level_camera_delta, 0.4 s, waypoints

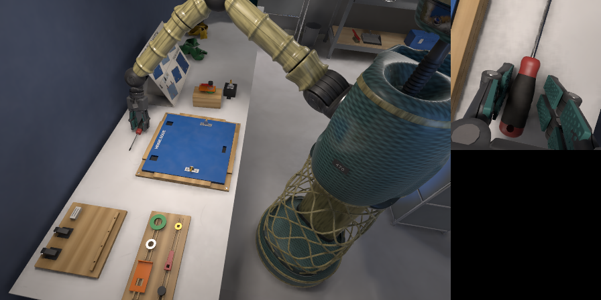R -369 849 844, -4 95 -31, -99 0 14, 46. Base. Camera 873, 4 77 64, 100 -5 0

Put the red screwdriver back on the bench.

R501494501500500500501 B500500500
